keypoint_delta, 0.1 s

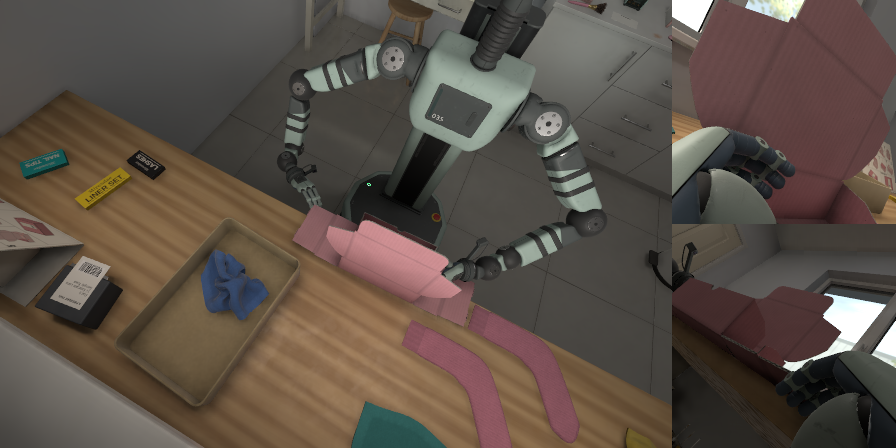R 42 966 544, 41 50 -77, 22 -87 -45, 58, tips 13 4 105, 18 74 106, 3 75 105, -10 75 102. L 330 839 320, -88 11 47, 48 27 83, 44, tips 12 -10 104, 18 -67 105, 4 -67 105, -10 -68 103. Base. Camera 1664, 10 89 45, 99 -11 0

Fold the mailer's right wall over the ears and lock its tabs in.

R495481495502503505505496501t500500500i500500500m500500500r500500500 L500511497504497508497501499t493505499i500500500m500500500r497500499 B500500500
